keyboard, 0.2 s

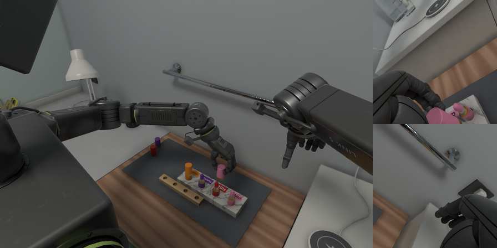R 247 345 409, 0 100 0, 72 0 70, 81, tips 13 -10 103, 18 89 104, 3 90 105, -11 90 102, -24 88 86. L 110 531 556, 0 100 0, -90 0 44, 19, tips 13 -21 104, 20 -53 105, 6 -54 106, -9 -36 47, -18 -35 43. Base. Camera 1478, -1 54 84, 100 1 0

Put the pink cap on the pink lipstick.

L> d21 f14 s15 x15
